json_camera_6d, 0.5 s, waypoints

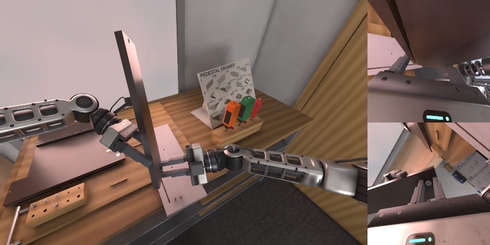R -57 140 424, -98 17 1, 17 98 9, 22. L -94 89 399, 79 60 15, 4 20 -98, 87. Base. Camera 540, 0 -75 -66
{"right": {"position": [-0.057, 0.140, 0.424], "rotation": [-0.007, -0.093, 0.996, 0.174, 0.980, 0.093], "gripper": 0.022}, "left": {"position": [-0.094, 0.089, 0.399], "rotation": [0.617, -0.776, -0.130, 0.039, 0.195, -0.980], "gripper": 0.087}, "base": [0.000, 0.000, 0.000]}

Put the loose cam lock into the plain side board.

{"right": {"position": [-0.053, 0.139, 0.424], "rotation": [-0.008, -0.085, 0.996, 0.174, 0.981, 0.085], "gripper": 0.020}, "left": {"position": [-0.094, 0.088, 0.399], "rotation": [0.611, -0.781, -0.133, 0.045, 0.202, -0.978], "gripper": 0.066}, "base": [0.000, 0.000, -0.001]}
